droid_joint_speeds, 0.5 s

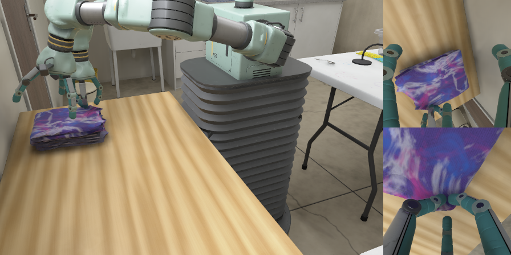R joints 102 19 -107 78 -101 88 -56, 583 -73 75, 5 8 -100, -7 -99 -8, 25, tips 0 -10 147, 9 5 147, -35 21 147. L joints 111 19 -110 71 -104 83 37, 668 106 174, 34 -6 -94, 93 18 32, 142, tips 0 82 146, 71 -41 147, -71 -41 146. Torso joints 264. Base. Camera 582 949 509, -31 -82 -49, -93 36 0

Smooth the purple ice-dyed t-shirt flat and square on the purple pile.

[-0.04, 0.00, -0.01, 0.01, -0.02, -0.04, 0.02, 0.82, 0.000, 0.000, 0.000, 0.000, 0.000, 0.000, 0.000, 0.000, 0.000, 0.00, 0.00, 0.00, 0.00, 0.00, 0.00, 0.00, 0.00, 0.000, 0.000, 0.000, 0.000, 0.000, 0.000, 0.000, 0.000, 0.000, 0.000, 0.000, 0.000, 0.000]
